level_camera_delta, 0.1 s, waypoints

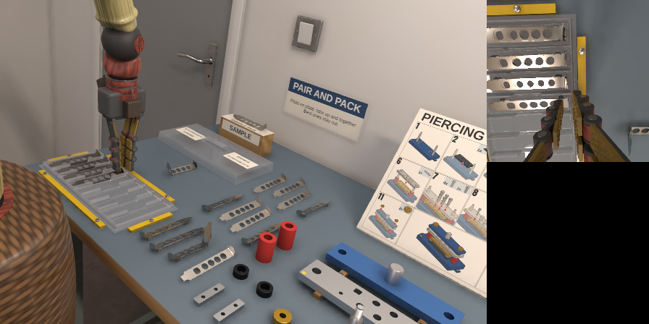R -215 451 875, 2 100 2, 67 -3 74, 13. Base. Camera 485, 7 42 90, 99 -16 0

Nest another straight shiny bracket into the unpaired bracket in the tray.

R500470500500500500500 B501499500
